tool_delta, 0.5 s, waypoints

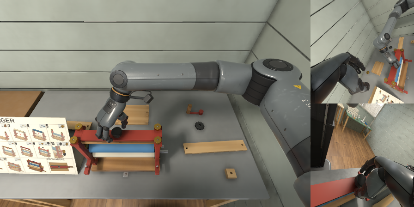R -140 477 263, 0 100 0, -69 0 -72, 48, tips 16 14 123, 26 79 125, 6 79 125, -13 40 66. L -350 162 248, 1 100 1, -57 1 -82, 37, tips 17 -20 124, 26 -74 125, 6 -74 125, -13 -40 67. Base. Head 0 50. Camera 770, 0 77 64, 100 0 0

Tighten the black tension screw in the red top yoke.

R500500501500500500480t500509500i499493500m500493500r500500499 L501499499500500500501t501500500i500500500m500500500r500500500 B500500500
